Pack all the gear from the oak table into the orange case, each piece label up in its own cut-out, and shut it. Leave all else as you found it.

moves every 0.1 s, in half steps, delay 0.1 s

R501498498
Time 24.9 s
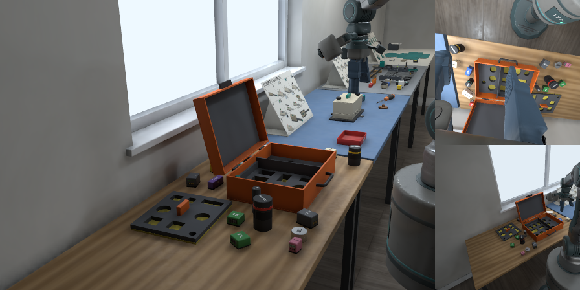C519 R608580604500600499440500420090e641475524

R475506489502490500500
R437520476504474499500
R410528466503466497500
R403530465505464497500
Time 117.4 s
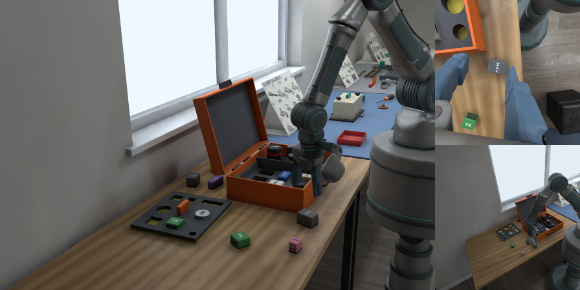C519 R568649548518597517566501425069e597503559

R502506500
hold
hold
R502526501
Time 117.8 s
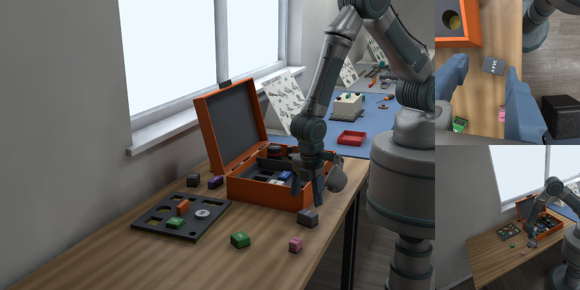C519 R568651548518597516568500427069e597504559

R503552503
R503554503
R502540501
R504528501
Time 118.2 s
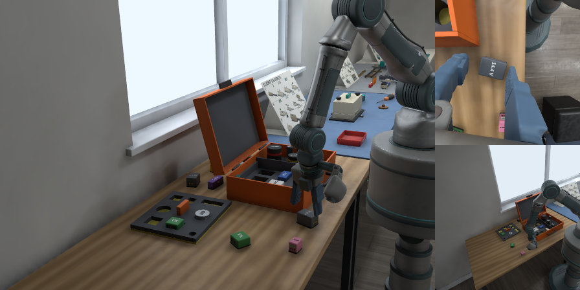C519 R568661548518597516568500427069e590512556

R504518501
R502508501
hold
hold
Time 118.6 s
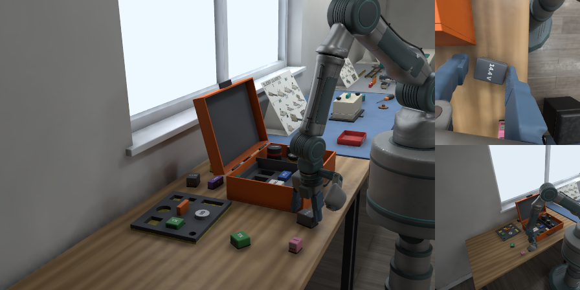C519 R569665549518597516568500427069e589514555

R502496500500500500460
R502498500500500500460
R502498500500500500460
R504498499500500500490
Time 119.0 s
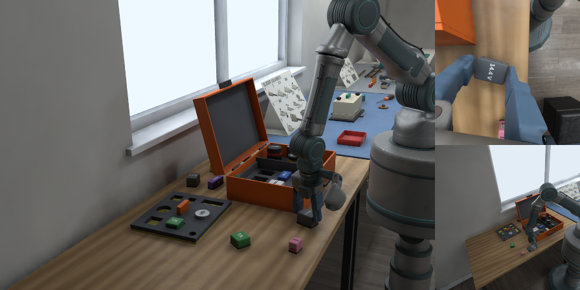C519 R568665549518597516568500427055e589514555

R504498499500500500490
R502498501500500500490
R502498501
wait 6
R504498501
hold
hold
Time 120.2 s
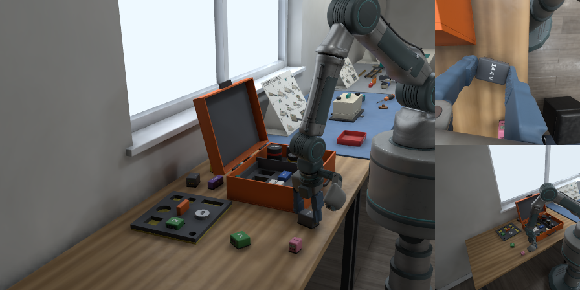C519 R569665549518597516568500427055e589514555

hold
R502454501500498500500
R501410506500496500500
R497392515500492500500
R490402527500492500500
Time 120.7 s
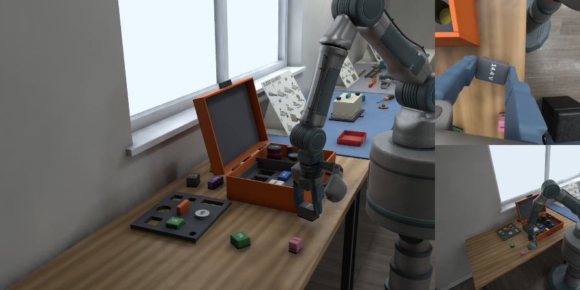C519 R569653549517597516569500428055e597503560

R478420548502492500500
R470438567502492500500
R464462582502492500500
R464484591502490500500
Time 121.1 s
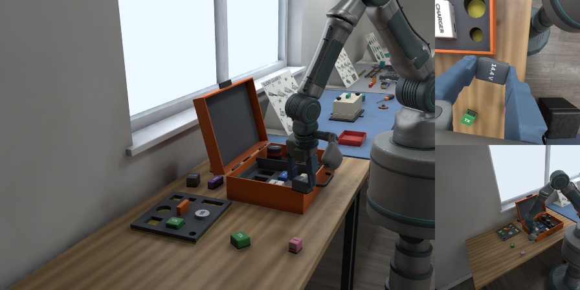C519 R563637561516597517574499433055e602495572

R465494595502490501500
R469498598502492501500
R474498599502492501500
R476498600502492501500
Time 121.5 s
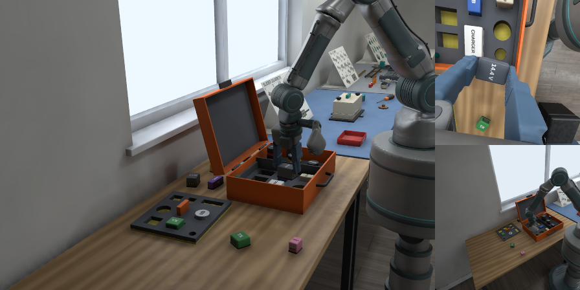C519 R555636582516597518578499438055e599495582

R478498600502490501500
R481498601502490501500
R482498601502492501500
R482500601502492500500
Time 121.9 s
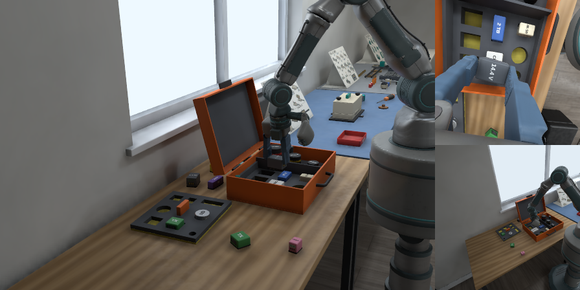C519 R550636604514597519582499443055e597496594

R484506600502490500500
R484514598502492501500
R486532588502492501500
R488546571502492501500
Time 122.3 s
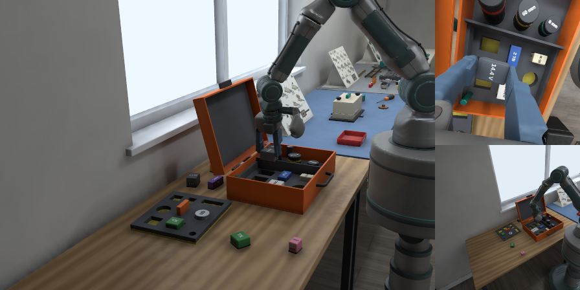C519 R546639625513597519586499448055e593500605

R495534540
R499510513502498501500
hold
hold
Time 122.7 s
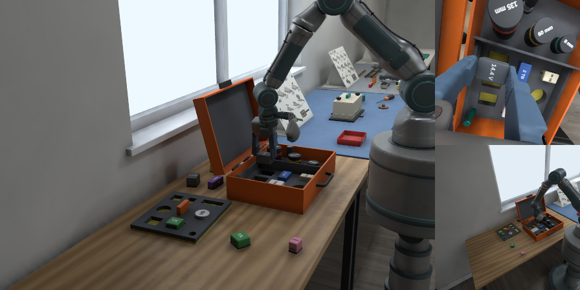C519 R545645633513597521587499451055e590503608

R510526516
R515550529
R513548522
R506532507
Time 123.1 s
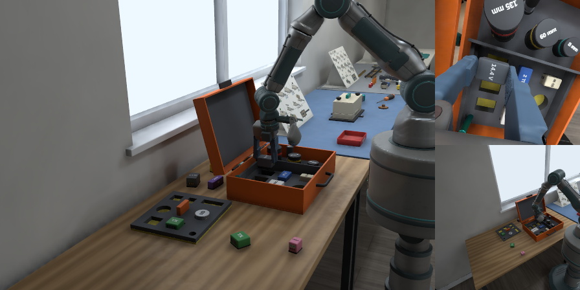C519 R547652636513597520587499451055e586508611

R504522499
R501518498
R502524500
R502530501
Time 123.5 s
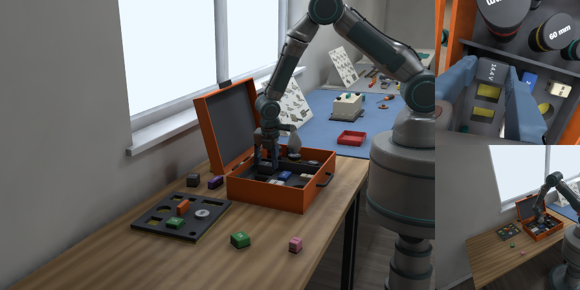C519 R547658636513597521587499451055e583512612

R502520501
hold
hold
R502498500500500500510
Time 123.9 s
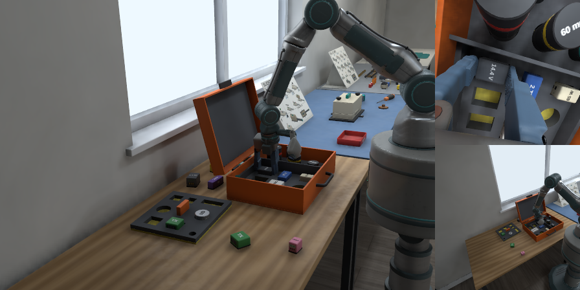C519 R547662637513597521587499451055e581514612

R502498500500500500504
R504492499
R504480499
R504450499499498502500
R504414499497496503500
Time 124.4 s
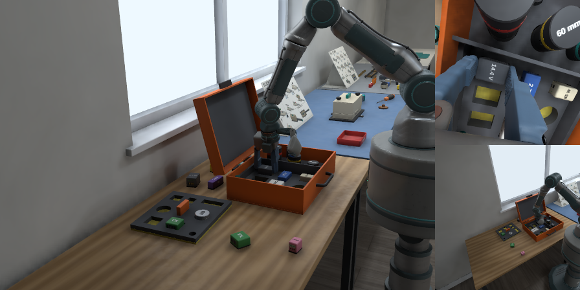C519 R547657636512597520588499452061e584510612

R511398510492496502500
R523406529490496502500
R536432557490496502500
R551466578490494502500
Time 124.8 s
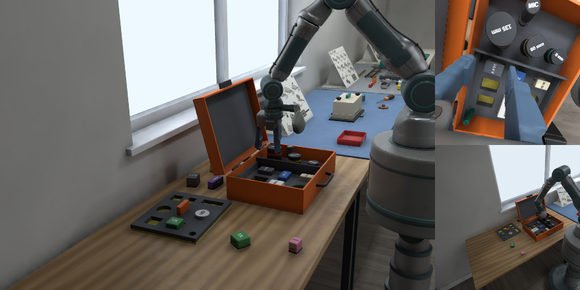C519 R551638643509599515589499455059e599497614

R558490591488494503500
R557498595490494502500
R553498596490496502500
R549498597490496502500
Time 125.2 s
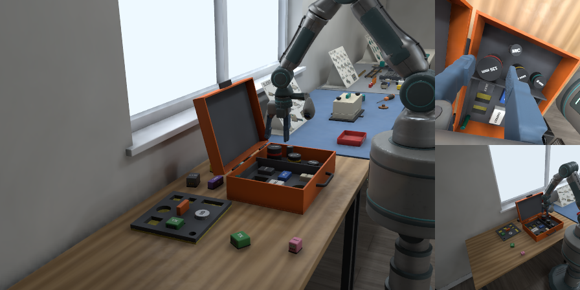C519 R563637663506600506591497459059e607496628

R544496601492494502500
R538498602493494504500
R525498605493494504500
R511498606493494504500
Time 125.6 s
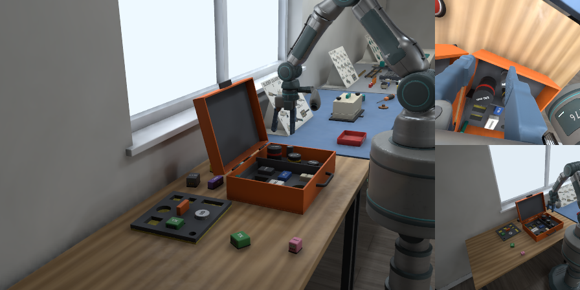C519 R571637686503600498593497463059e612500642

R491498603493494504500
R469498598493494504500
R446496587493494504500
R424496571493496504500
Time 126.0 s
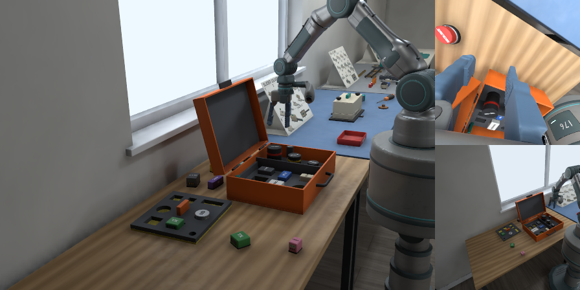C519 R564637708500600491595497468059e610512655

R407498551491496506500
R397498534491494506500
R394504523493494506500
R395516514493494506500
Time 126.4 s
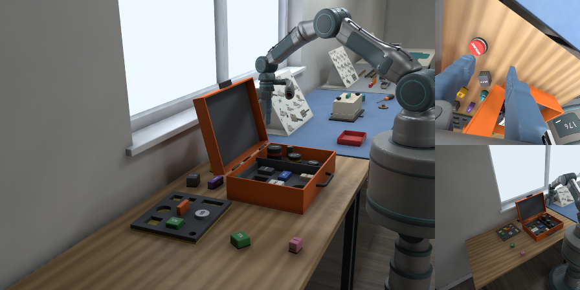C519 R543637717498599483596497472059e600531663

R415542506492496508500
R451578499492496508500
R481576496494496508500
R495538495
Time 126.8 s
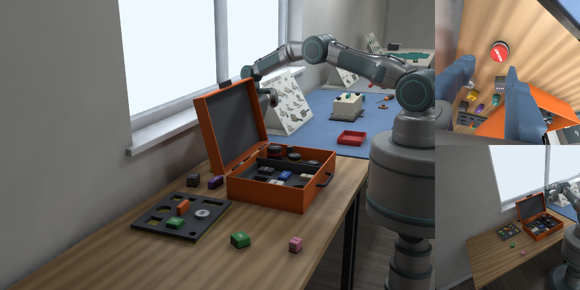C519 R530651718495597476597499476059e593553667

hold
R501496496
hold
hold
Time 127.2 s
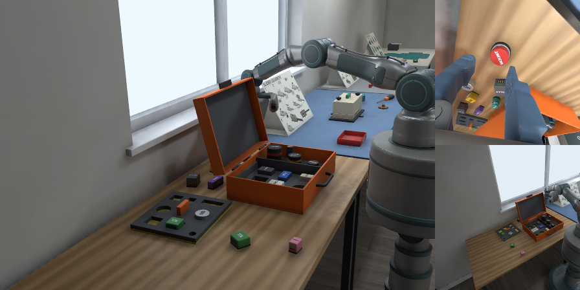C519 R530652718494597476597500476059e593553667

hold
R499498494
hold
hold
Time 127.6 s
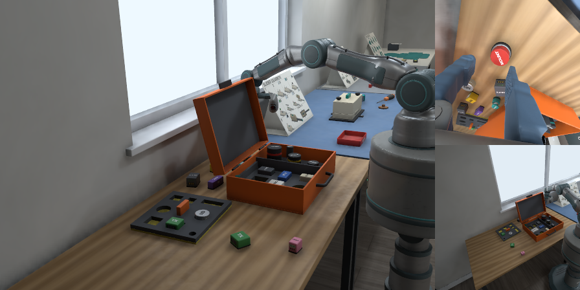C519 R530652718494597476597500476059e593553667

hold
R504524493
R506552488
R504554491
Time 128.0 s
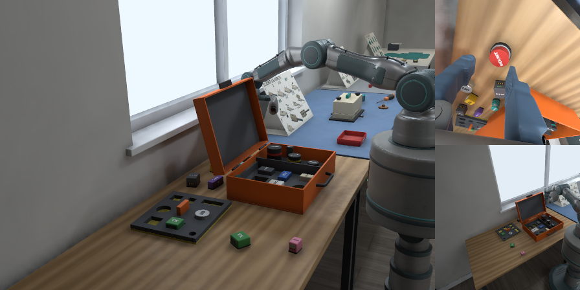C519 R530658717494597476597500476059e593556667

R501538496
R501526498
R501518498
R501508498
